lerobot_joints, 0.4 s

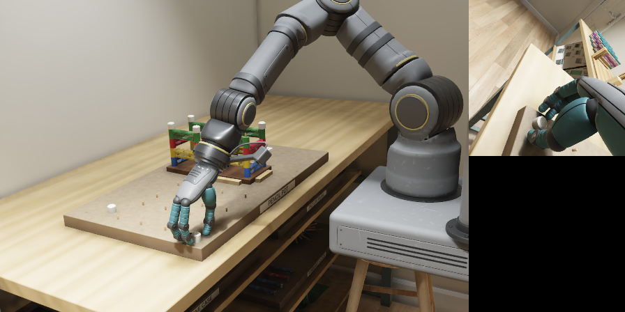R joints 15 44 69 116 -62 21 16, 338 354 839, 0 0 -100, 27 96 0, 27, tips 13 20 105, 18 59 106, 3 59 106. Torso joints 476. Base. Camera -145 999 1230, 50 -81 -31, -86 -52 -5
{"j1.pos": 14.8, "j2.pos": 44.1, "j3.pos": 69.2, "j4.pos": 116.4, "j5.pos": -61.6, "j6.pos": 20.7, "j7.pos": 15.5, "grip.pos": 33, "thumb_x.pos": 12.9, "thumb_y.pos": 19.8, "thumb_z.pos": 104.7, "index_x.pos": 18.0, "index_y.pos": 59.4, "index_z.pos": 105.8, "middle_x.pos": 3.4, "middle_y.pos": 59.0, "middle_z.pos": 105.9, "t1.pos": 476.1, "forward.pos": 0.0, "left.pos": 0.0, "turn_left.pos": 0.0}

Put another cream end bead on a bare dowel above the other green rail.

{"j1.pos": 14.7, "j2.pos": 44.0, "j3.pos": 69.1, "j4.pos": 116.4, "j5.pos": -61.7, "j6.pos": 20.5, "j7.pos": 15.6, "grip.pos": 24, "thumb_x.pos": 12.9, "thumb_y.pos": 24.8, "thumb_z.pos": 104.7, "index_x.pos": 18.0, "index_y.pos": 57.3, "index_z.pos": 105.8, "middle_x.pos": 3.4, "middle_y.pos": 56.0, "middle_z.pos": 105.9, "t1.pos": 476.1, "forward.pos": 0.1, "left.pos": 0.0, "turn_left.pos": 0.0}
